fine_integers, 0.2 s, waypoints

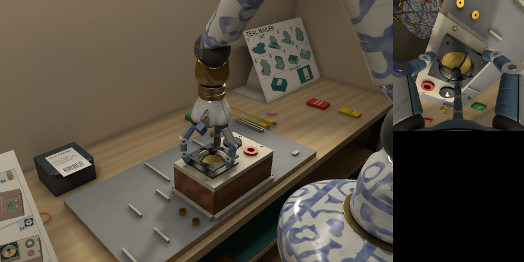R 447 50 139, 0 -1 -100, 100 2 0, 98, tips 0 -57 147, 51 27 147, -50 27 147. Base. Camera -30 545 584, 64 -60 -49, -68 -73 0
44704,5002,13874,22015,22358,-123,9847,0,-5693,14665,5102,2744,14663,-5014,2677,14669,0,0,0

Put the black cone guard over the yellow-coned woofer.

44717,5001,13544,22020,22351,-123,8349,0,-5425,14654,3817,2415,14662,-3818,2427,14664,3,-7,-4
